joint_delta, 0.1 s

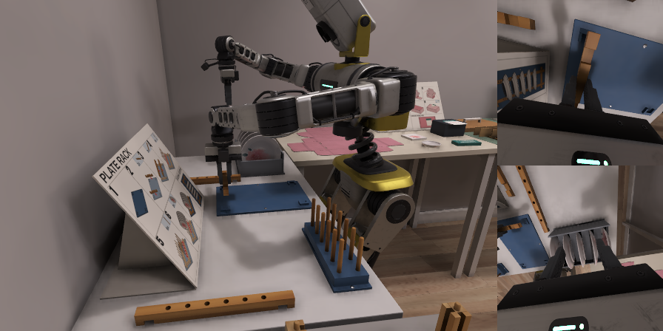R joints 108 70 -85 109 -76 109 44, 380 -330 281, 0 0 -100, -5 -100 0, 59. L joints 85 10 -97 84 -94 82 -20, 442 -14 73, 0 0 -100, -100 8 0, 15. Torso joints 401. Base. Camera 518 854 447, -16 -92 -35, -98 19 -3

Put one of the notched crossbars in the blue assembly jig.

L489499493490492490493485 B500500500
